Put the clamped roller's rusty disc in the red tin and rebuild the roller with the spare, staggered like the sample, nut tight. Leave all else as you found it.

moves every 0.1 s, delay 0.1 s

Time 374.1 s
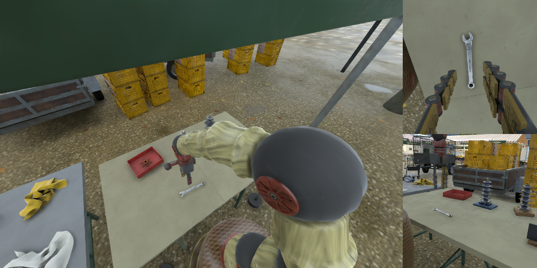C545 R480674337500600500456500590045e529539272

hold
hold
hold
hold
hold
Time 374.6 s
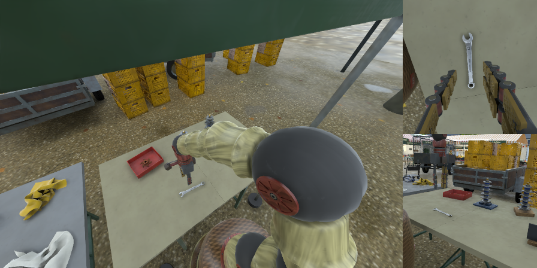C545 R480674337500600500456500590045e529539272

done
